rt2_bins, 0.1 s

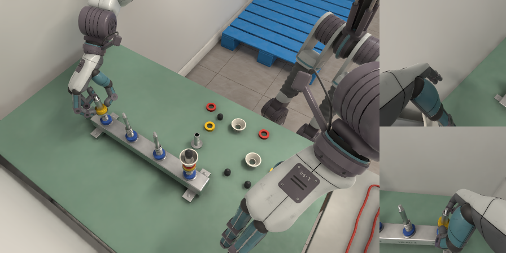R 786 -304 116, 0 42 -91, 100 0 1, 17, tips 25 32 133, 26 83 136, 9 56 78. L 729 242 323, 0 0 -100, -100 0 0, 119, tips 21 13 152, 30 -130 154, 6 -130 154. Base. Camera 900 271 794, -35 -43 -83, -77 64 -2

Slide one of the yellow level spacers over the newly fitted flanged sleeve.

0 128 128 128 128 128 128 210 128 126 129 128 130 128 128 128 128 128 128 128 128 128 128 0 128 128 128 128 128 128 128 128 128 128 128 128
